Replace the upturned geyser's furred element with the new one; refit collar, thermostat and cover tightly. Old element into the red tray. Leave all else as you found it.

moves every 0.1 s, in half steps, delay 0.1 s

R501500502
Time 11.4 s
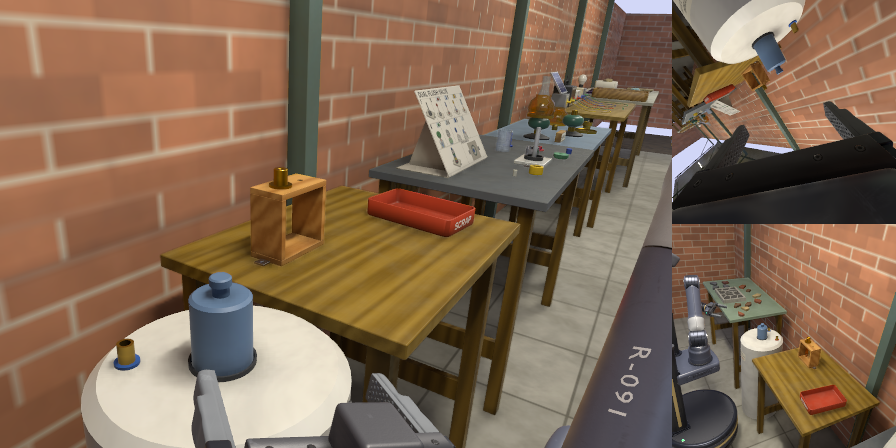C520 R500556317465508593408479467110e556486303

R501498502
Re504504505
Re507508508
Re510512512
Re513516515
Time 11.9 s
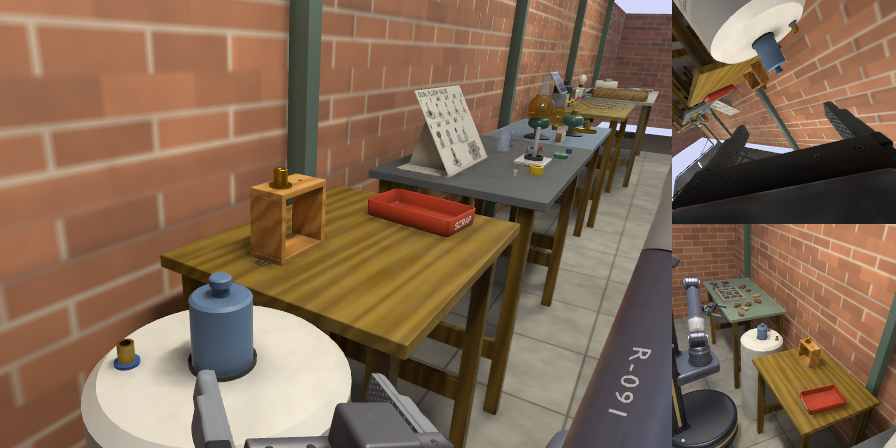C520 R500557318465508593408479467110e557487304

Re516520516
R501496502e516522518
Re519524519
Re519528519
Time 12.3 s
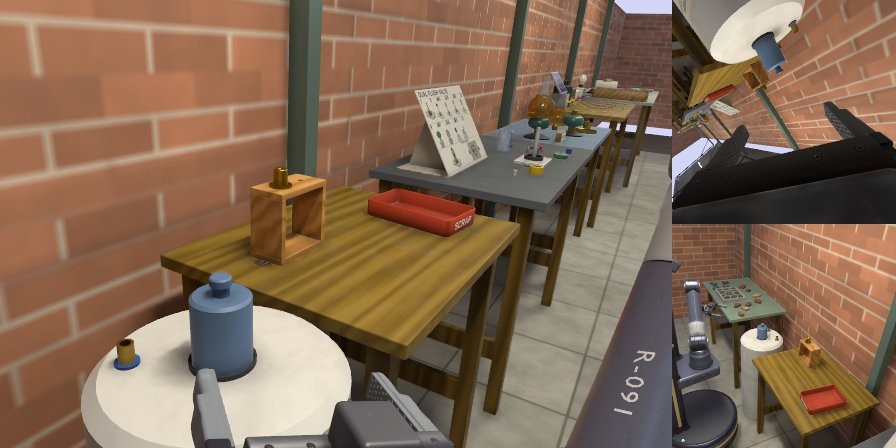C520 R500556317465508593408479467110e560491307

Re519530519
Re516530518
Re516528516
R503500501e513526515
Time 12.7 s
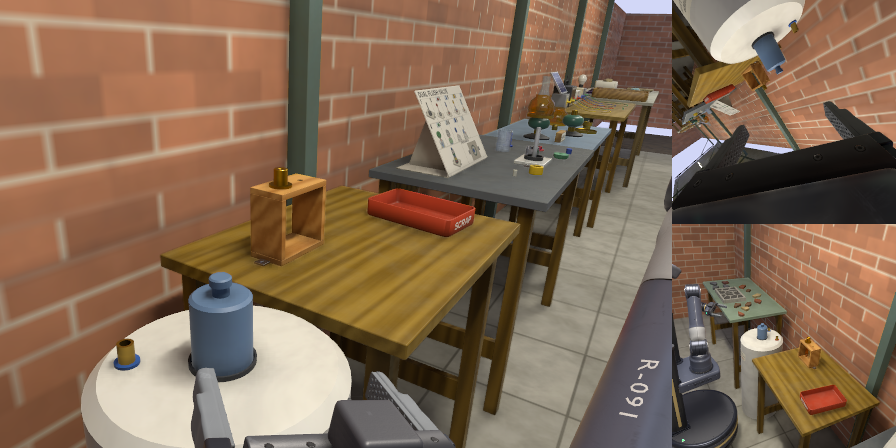C520 R500556317465508593408479467110e564497312

Re510524512
Re509520510
R501500502
Re503510503
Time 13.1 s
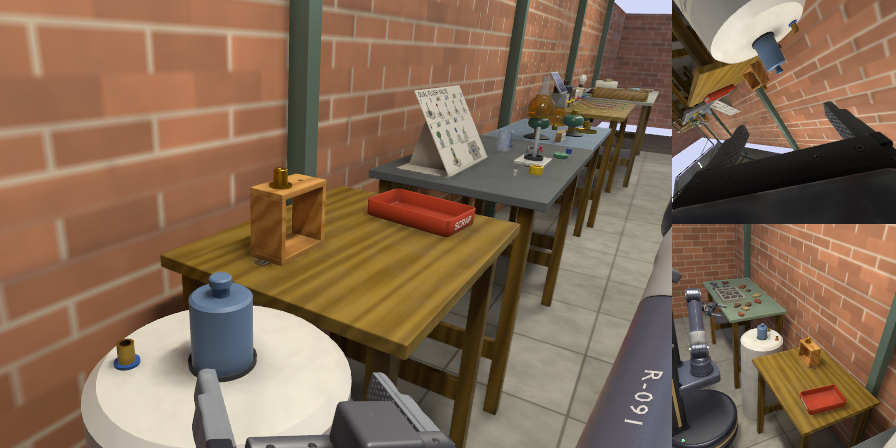C520 R500556317465508593408479467110e567503315

hold
hold
hold
hold
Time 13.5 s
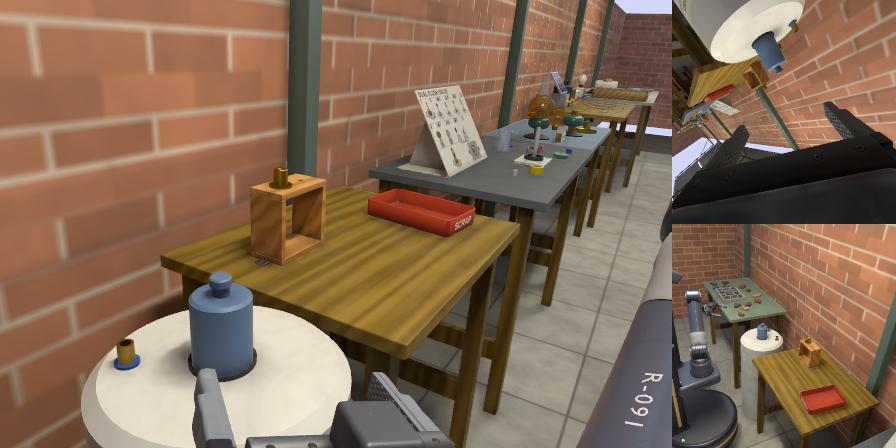C520 R500556317465508593408479467110e567504315

R500504521483512507500
R499508542466524517500
R497510549459528521500
R498510547459526521500
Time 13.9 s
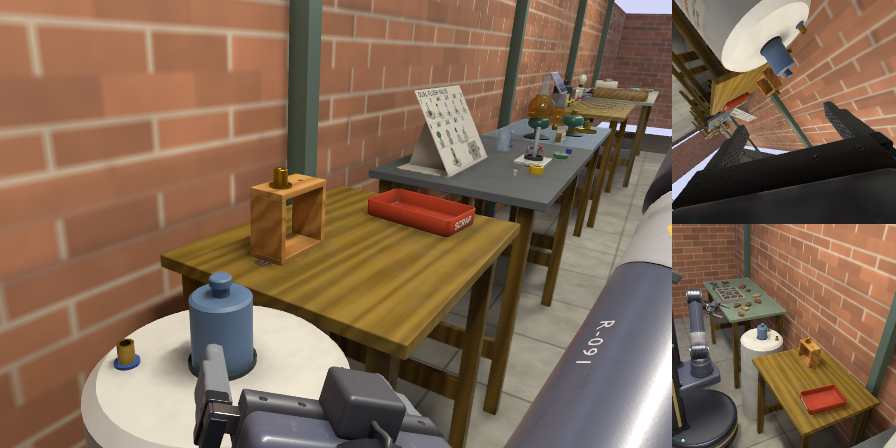C520 R500558323474521594407467482110e567503318

R498510547460526521500
R498508547461528523500
R497508543462528525500
R497508543462528525500
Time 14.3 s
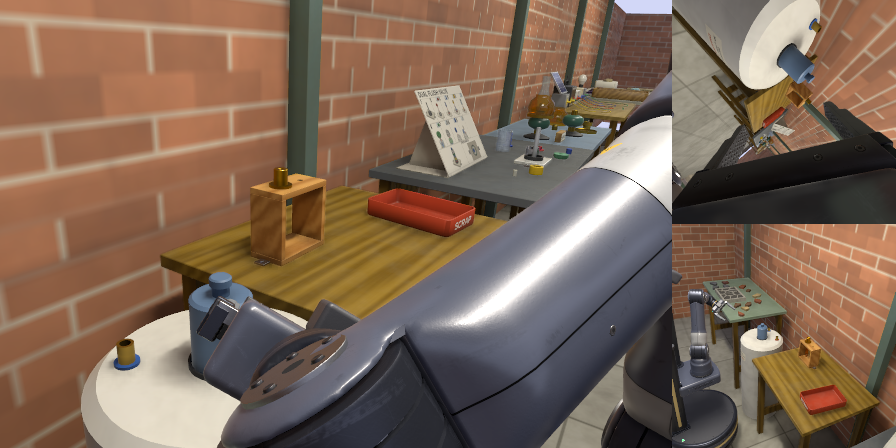C520 R499560333488545588414452513110e569501325

R495508544464526526500
R494508542467526527500
R494508542467526527500
R494506542465526530500
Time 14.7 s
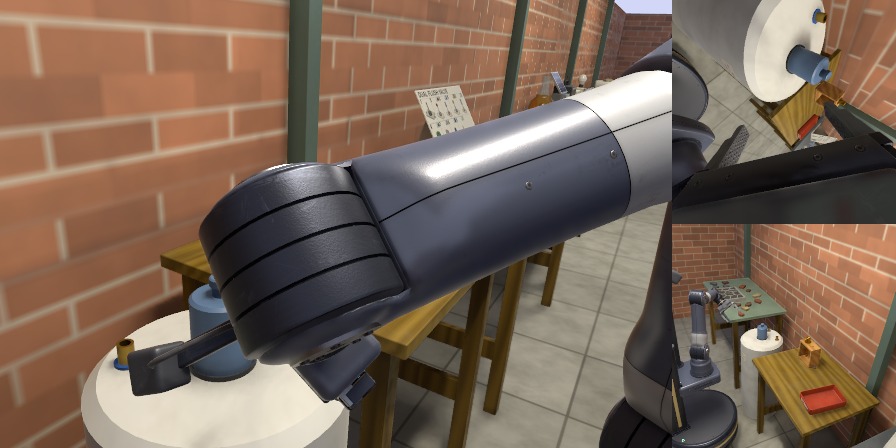C520 R497562341494566575430443544110e574499332

R492506542466526532500
R490506541468526531500
R490504541468526531500
R490504543468526533500
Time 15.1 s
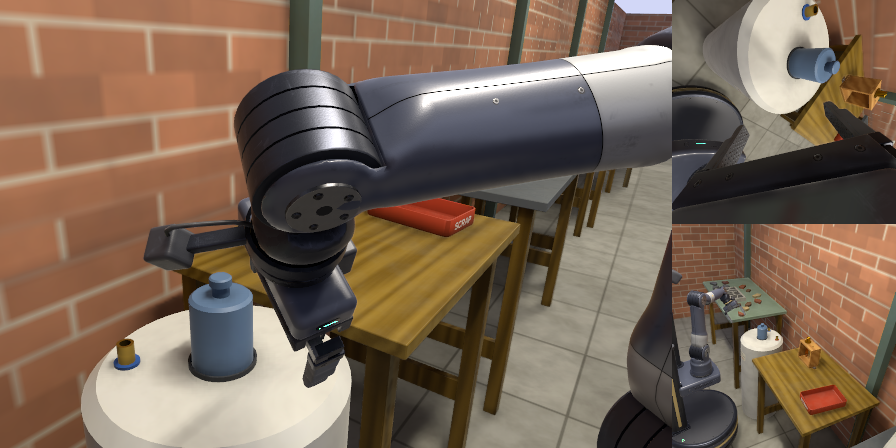C520 R495563350490581558455445570110e580498337

R490504543470526532500
R488502542471526534500
R488502542473526536500
R488502543474526538500
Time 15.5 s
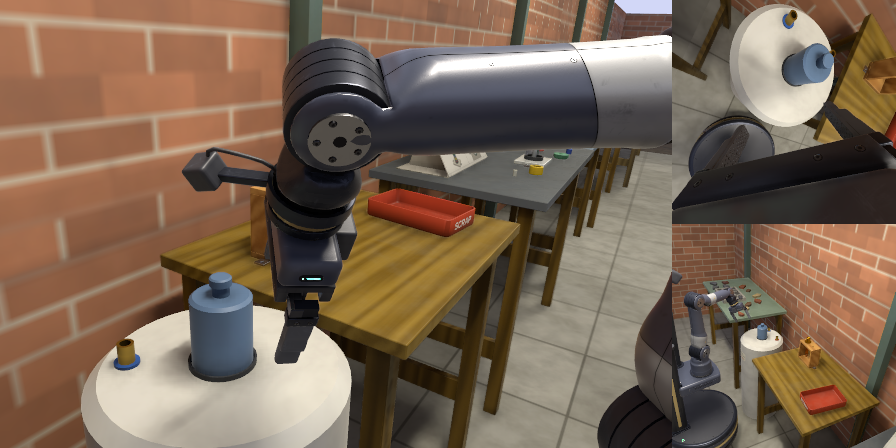C520 R492564359479589541484455588110e587498339

R487500544474524538500
R487498544474524538500
R487498546475526539500
R487498544477524539500
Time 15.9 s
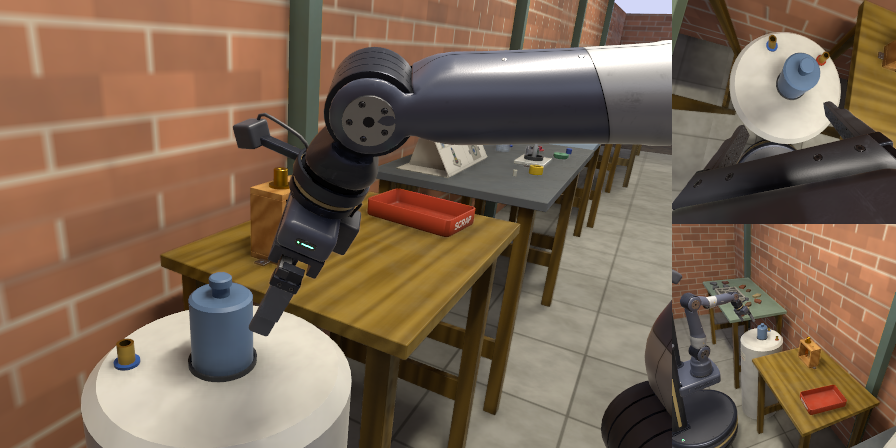C520 R489564369460587529512473596110e594498339

R485498545477524541500
R487498544478524538500
R491498532486516528500
R496498520493508517500
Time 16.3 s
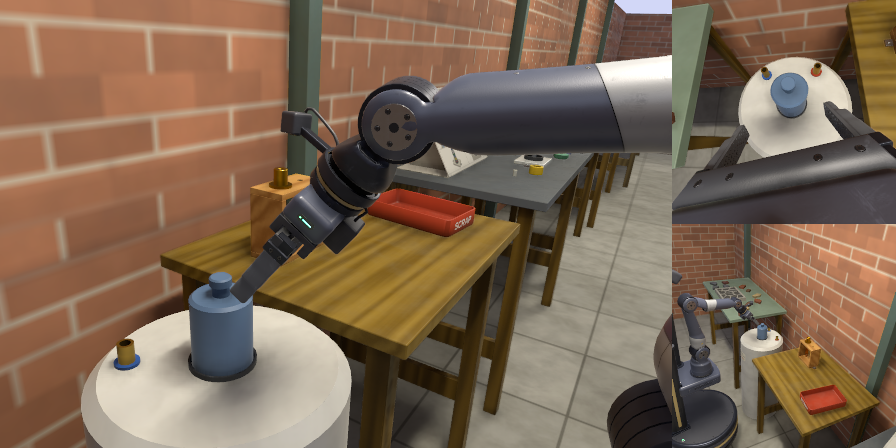C520 R486564378442578524534496594110e598498337

R499498509498504507500
R499500504499502503500
hold
hold
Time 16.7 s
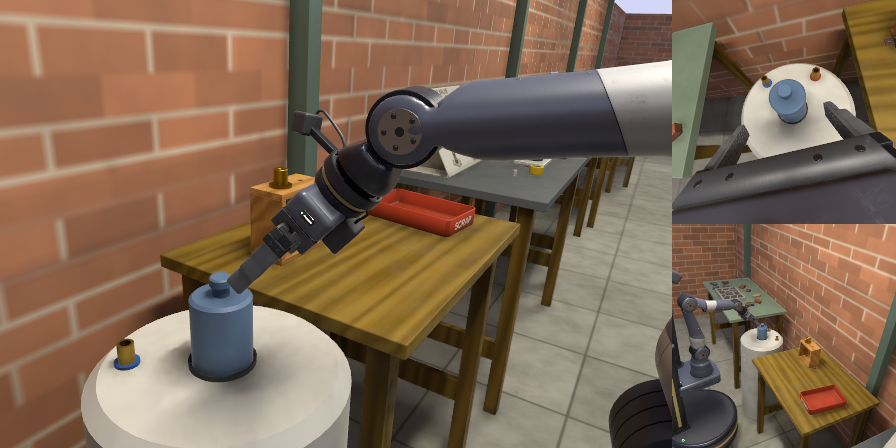C520 R486564380438575524537500593110e598498336

hold
R479532513
R457564524500502500500
R449578531
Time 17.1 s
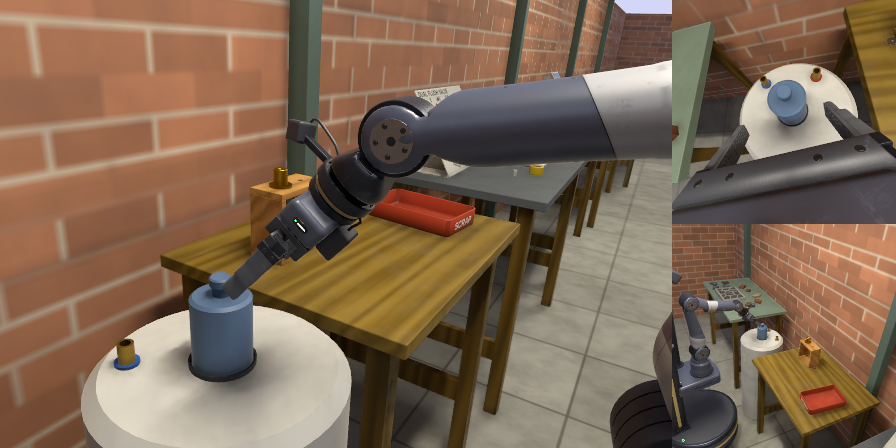C520 R482568382438575524537500593110e595498337

R450574528
R446572528
R446568523
R463546516
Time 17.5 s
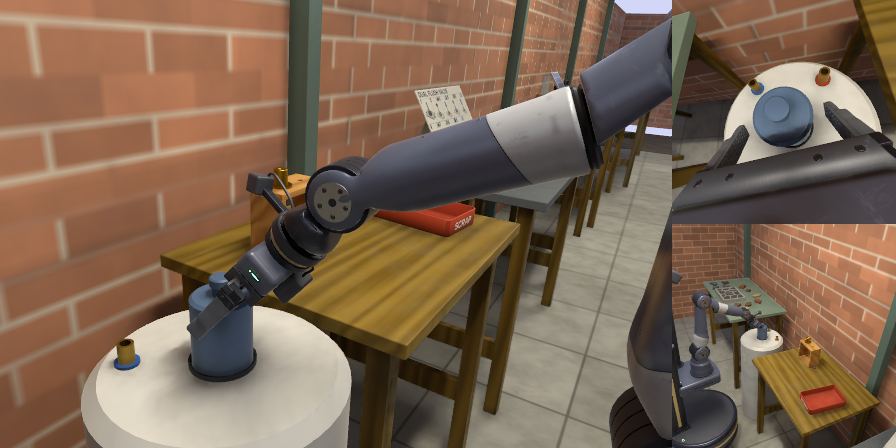C520 R471585388439575525537500593110e577499345

R482524508502500499500
R495508504
hold
hold
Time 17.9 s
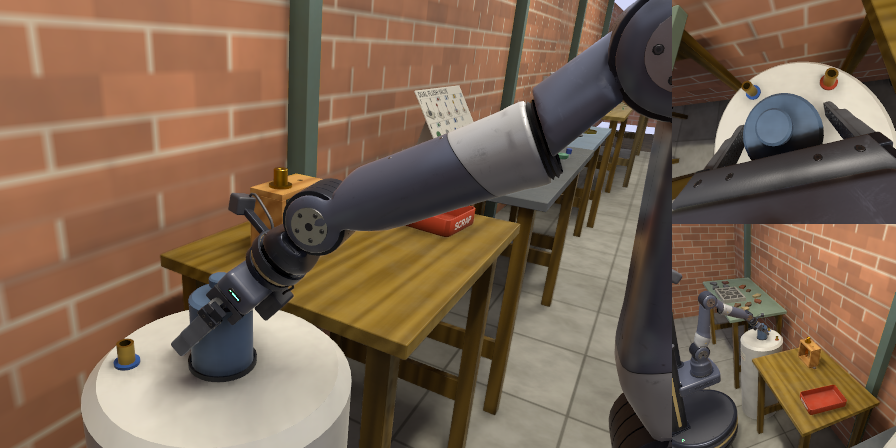C520 R467590389439575525538499593110e569500348

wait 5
R502498499500500500460
R502498499500500500460
R501498502500500500460
R501498502500500500460
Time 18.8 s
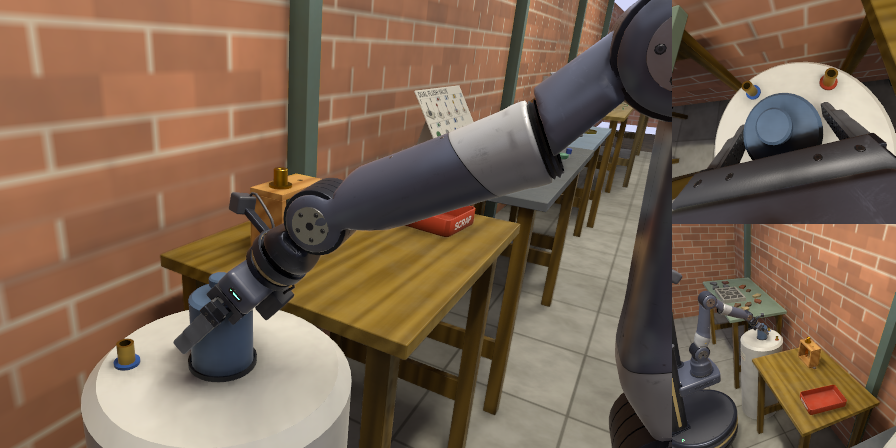C520 R467590389439575525538499593098e569500348

R500500500498500501460
R502500499498500501460
R502500499500502500490
R502500499500500500490
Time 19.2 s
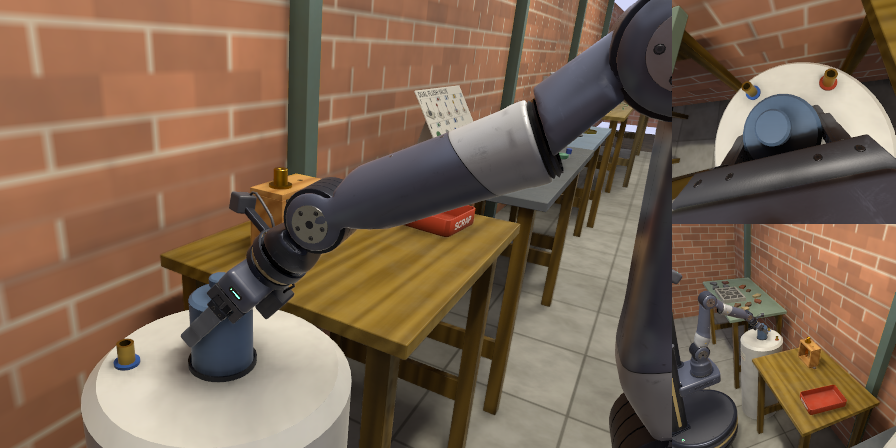C520 R467590390439575525537500593077e569500348

R502500499500500500490
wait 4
R502490499
R502480499
R502468499
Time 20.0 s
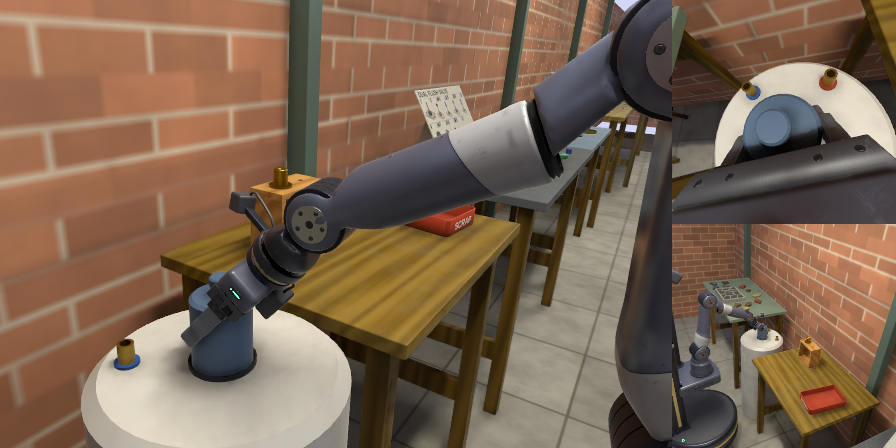C520 R467590390439575525538500593077e569500348

R502454499
R500436500
R500420500
R502404499
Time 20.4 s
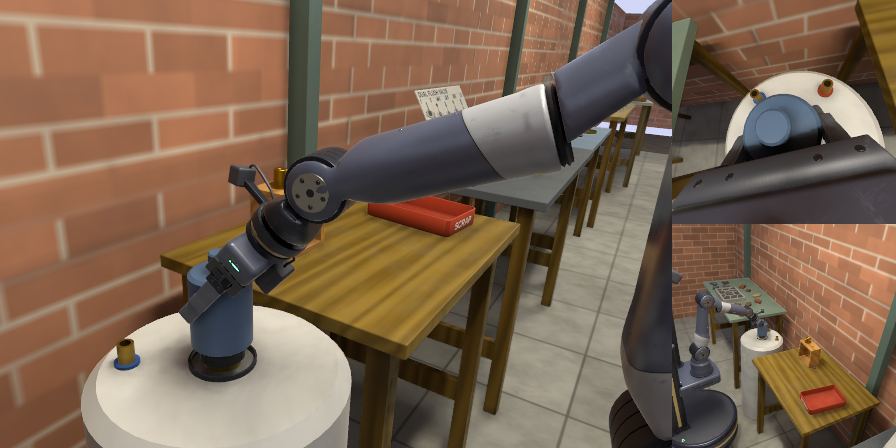C520 R467579389439575525538500593077e573499346

R503408501
R501438502
R501470502
hold
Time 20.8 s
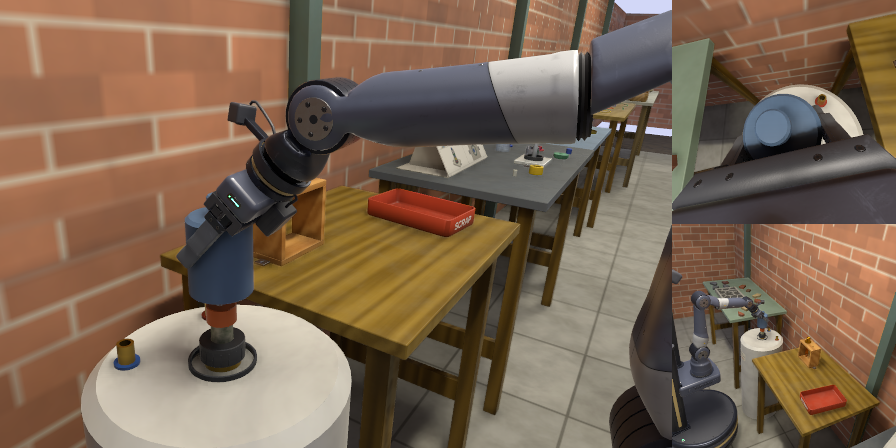C520 R467563389439575525537500593077e579498344

R500498500
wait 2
B500499500
B501493496
B503481490
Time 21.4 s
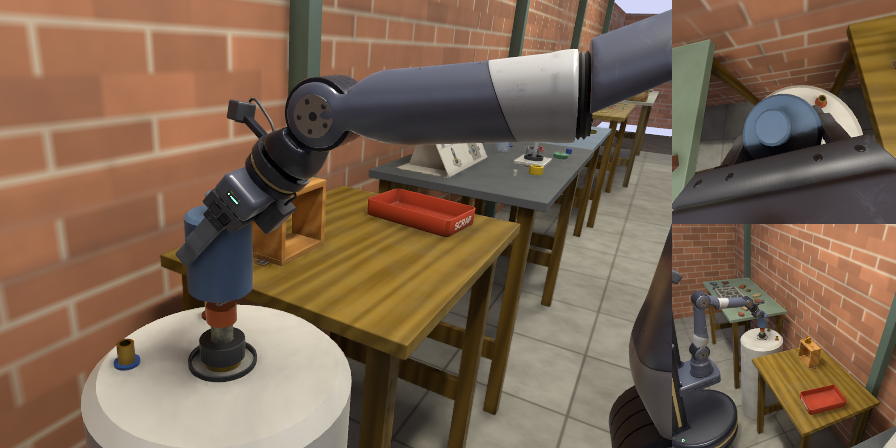C520 R467563389439575525537500593077e579498344

B505467483
B507455477
B508446473
B508441470
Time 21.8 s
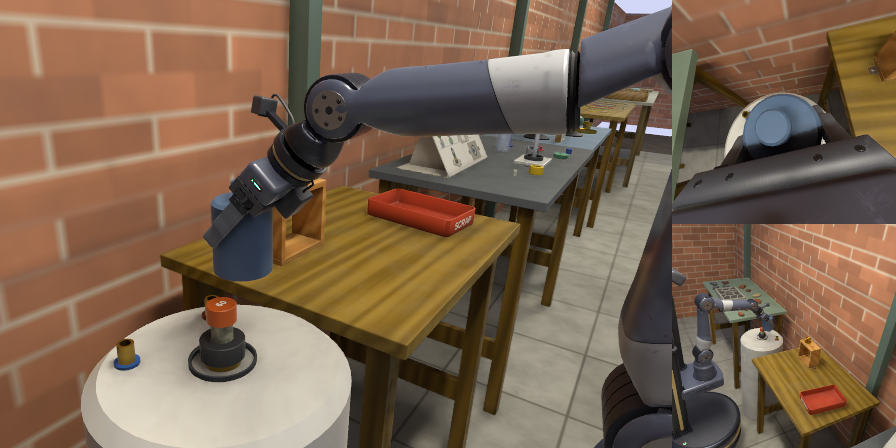C520 R473563408440575528542499591077e582498357

B508439468
B508441469
B508446473
B507453476
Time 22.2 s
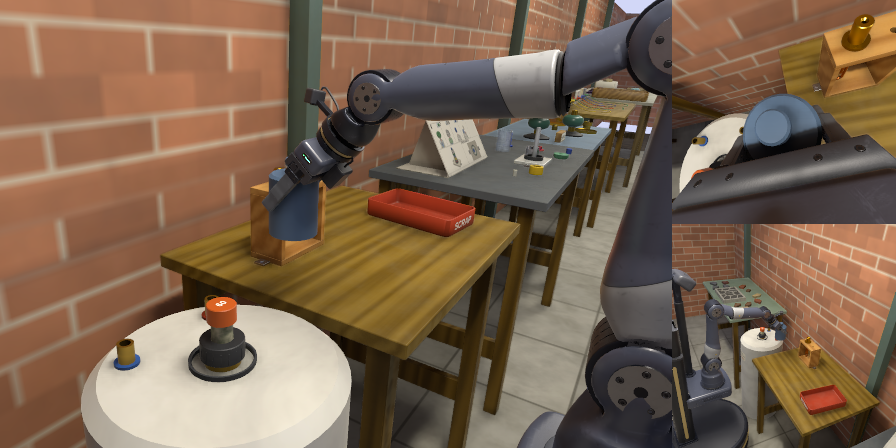C520 R487563445443575533550500587077e592498384

B505464481
B503478488
B502491495
hold
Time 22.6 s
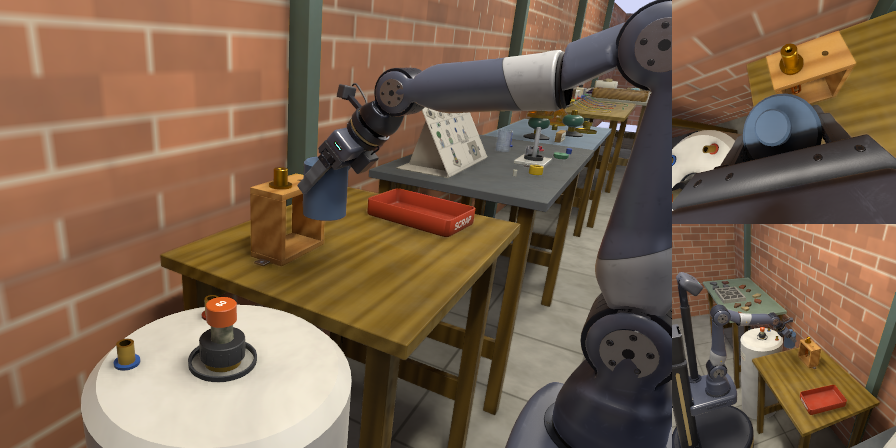C520 R498563468445575536555500584077e599498401

hold
hold
hold
R510538497
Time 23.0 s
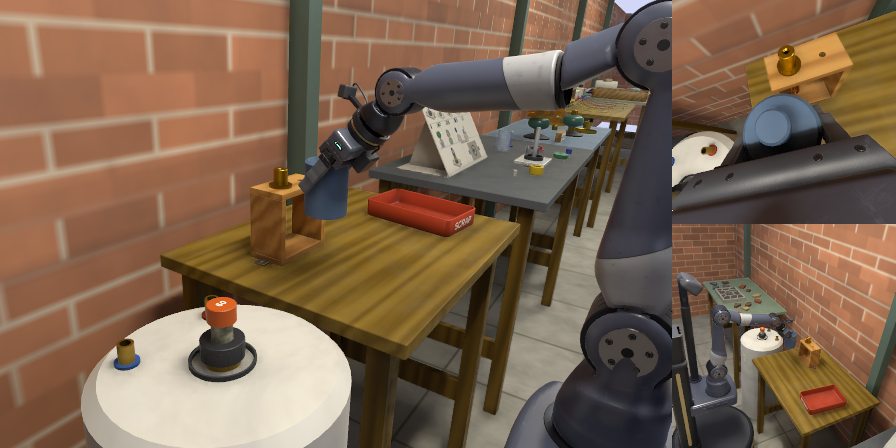C520 R498563468445575537555500583077e599498401

R518576495
R518592495498502501500
R516590496
R511594496
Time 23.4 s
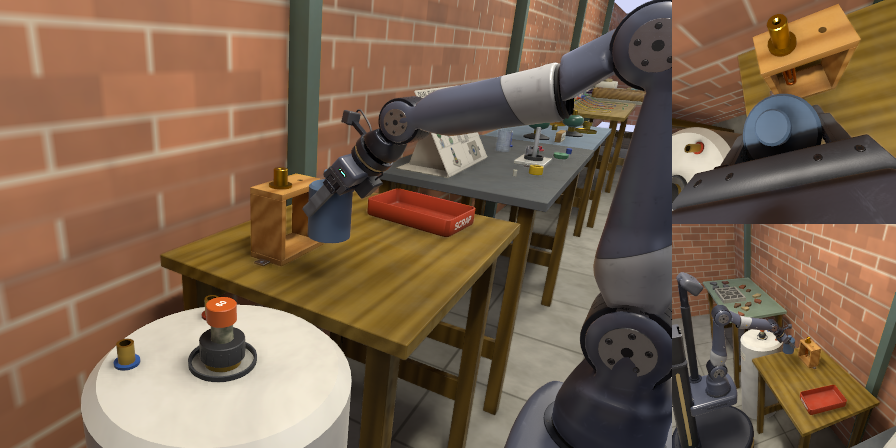C520 R501576467445575537556500583077e597499402

R506588499
R504564500
R503532501
R502512499
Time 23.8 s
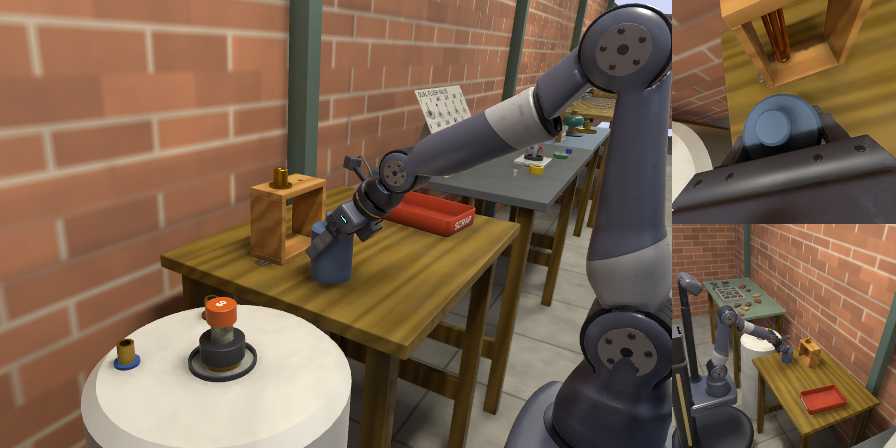C520 R502594467445575537556500583077e591500407

hold
hold
R502504499497500499525
R502500499
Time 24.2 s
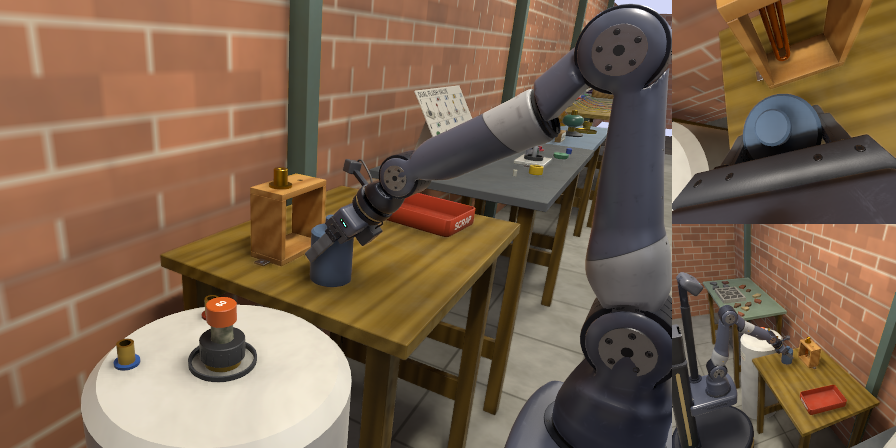C520 R502595467445575537556500583077e590500407

R500496500
hold
hold
hold
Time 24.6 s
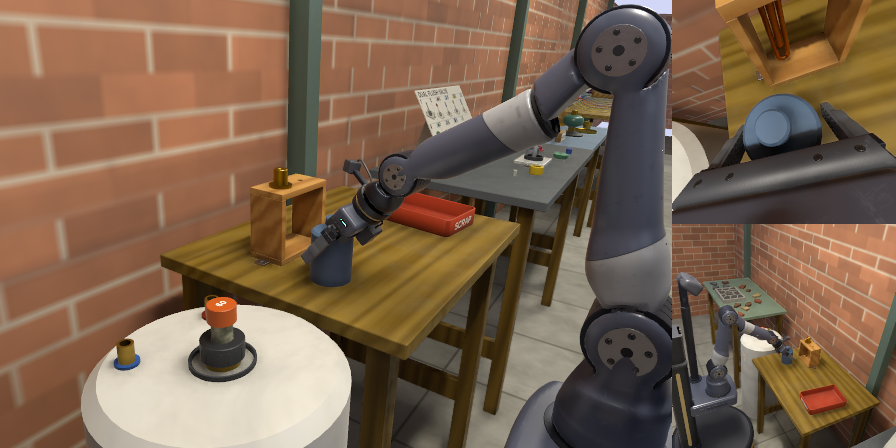C520 R502595467445576536556500583102e590500407

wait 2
R518464488
R535428476
R541412466
R531422460500496500500
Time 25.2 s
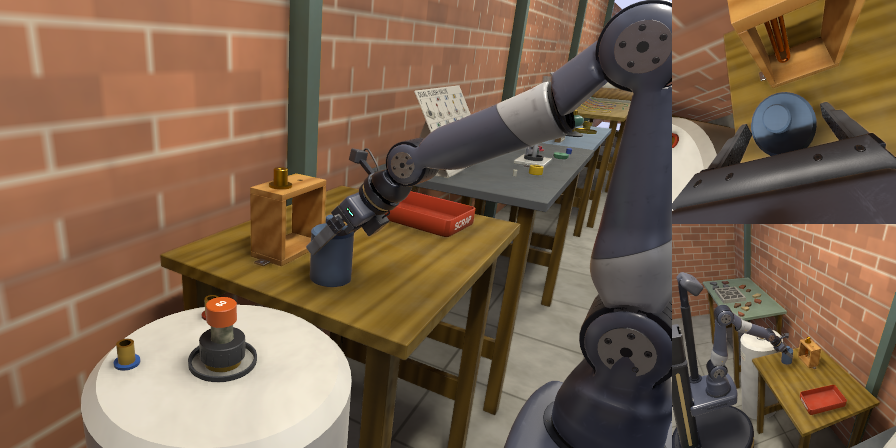C520 R506587464445575536556501583102e597499402

R503448439500488500500
R474476420501480502500
R460494410501476502500
R456500408501474502500
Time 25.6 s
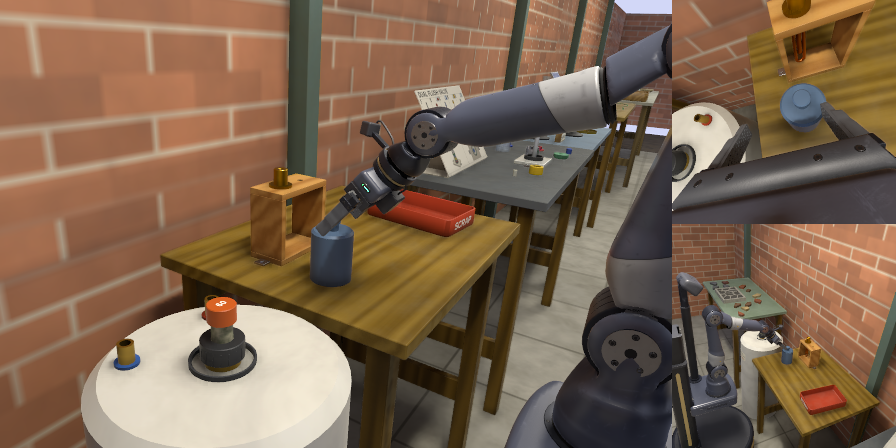C520 R507576451442575532549500587102e608498395

R453504407501474502500
R454504409499474503500
R454502409499474503500
R454502409500474504500
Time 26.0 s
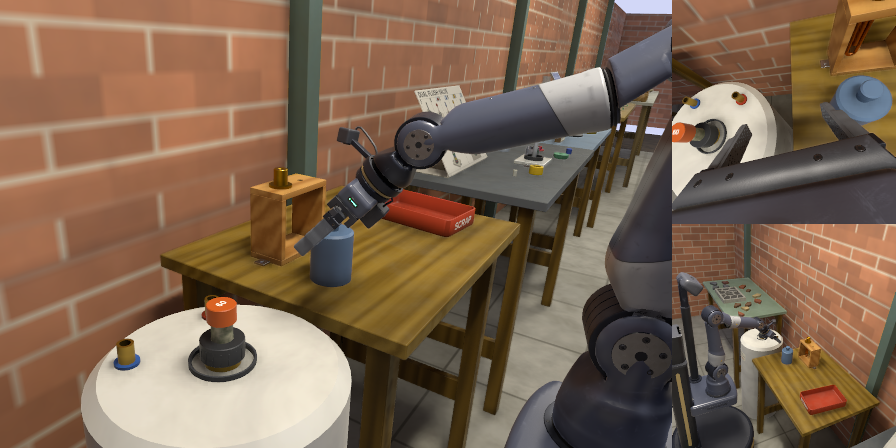C520 R497576431436574521531500595102e608498395

R454502409500474504500
R457502410499476503500
R456502408499476503500
R457502410499478503500
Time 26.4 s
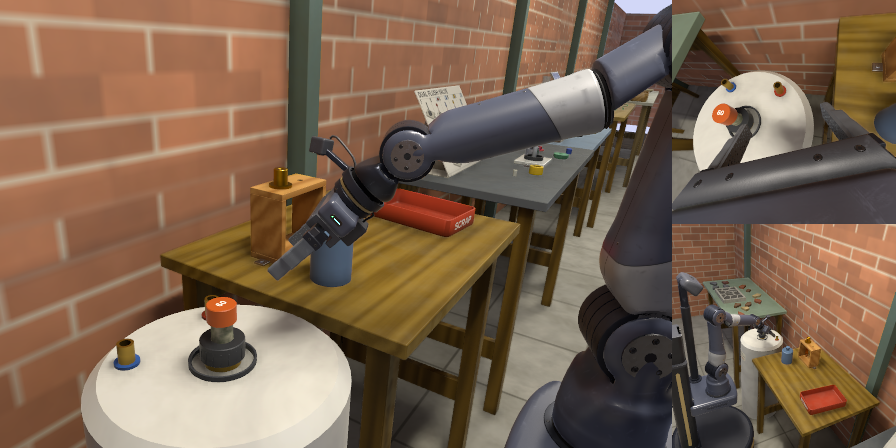C520 R488576411432573509513500599102e603498396

R456502408499478503500
R459502413499480503500
R474500444499486503500
R488498475
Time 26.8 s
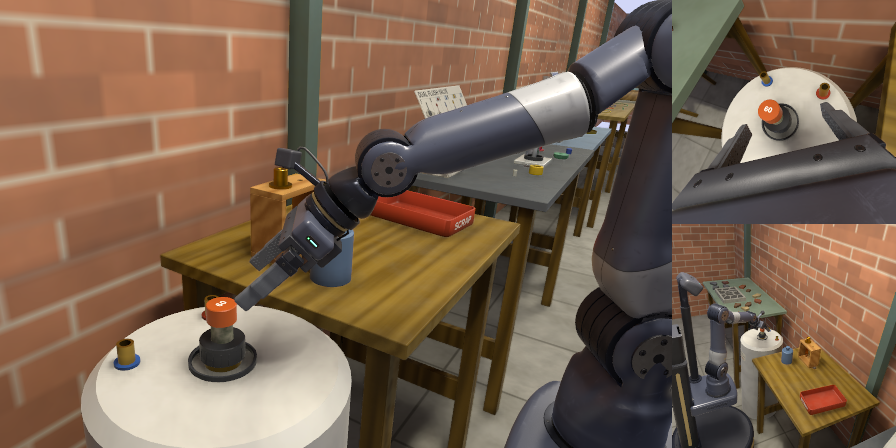C520 R478577391430571498498500600102e596498395

hold
hold
hold
R501500502
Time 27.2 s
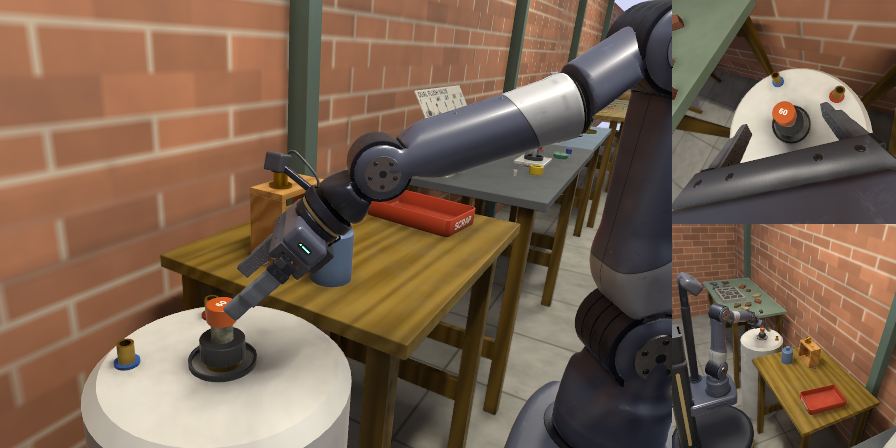C520 R477577388430571496495500600102e594499394

hold
R501500502
hold
R501500502
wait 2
R479522500500500500460
R462544498502498499460
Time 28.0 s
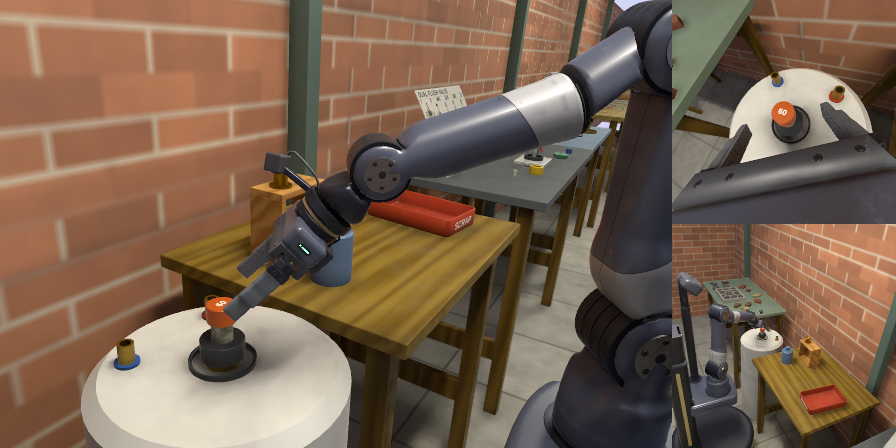C520 R477577388430571496495500600102e594499394

R467538498502498499460
R481520499500500500463
hold
hold
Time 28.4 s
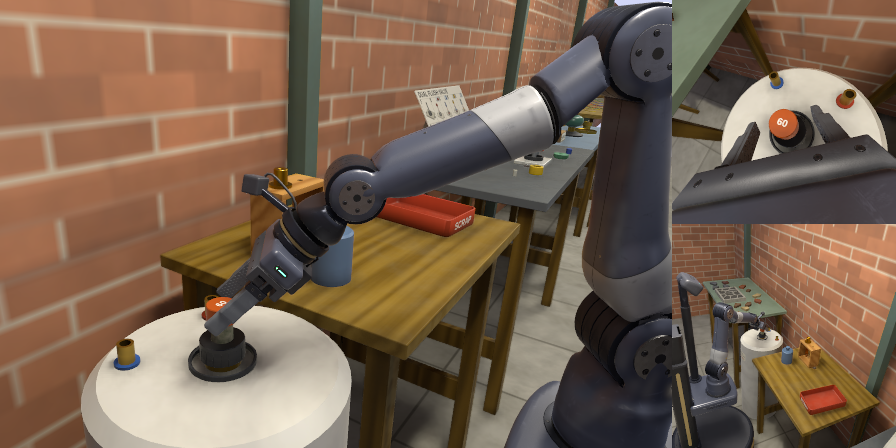C520 R470585388430572496494500600071e584501394

hold
hold
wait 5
R502498499500500500460
R502498499500500500460
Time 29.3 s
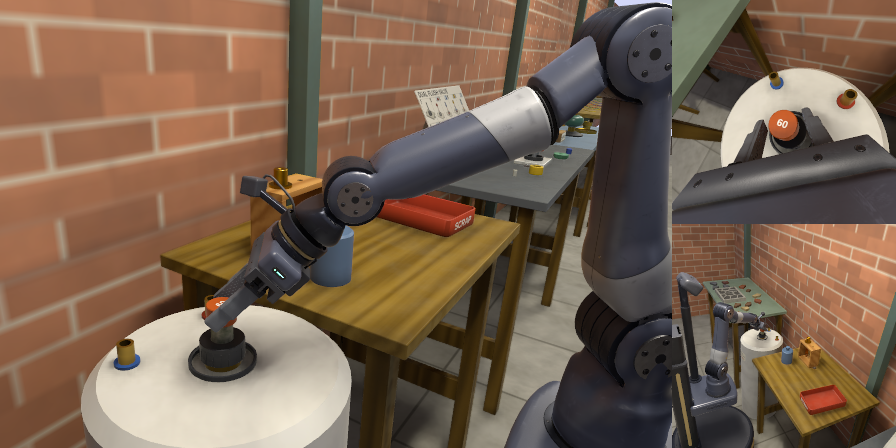C520 R470585388430571496495500600052e584501394

R501498502500500500460
R501498502500500500460
hold
hold
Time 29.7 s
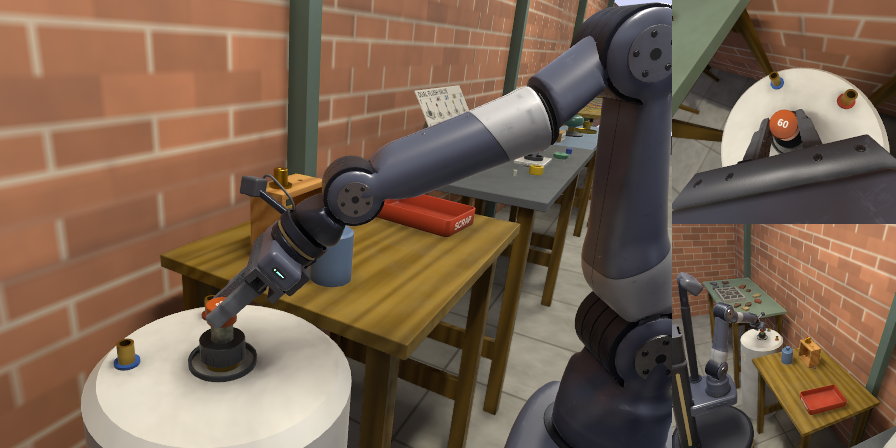C520 R470585387430572496495500600036e584501394

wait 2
R501480502
R501458502
R501426502
R503408501
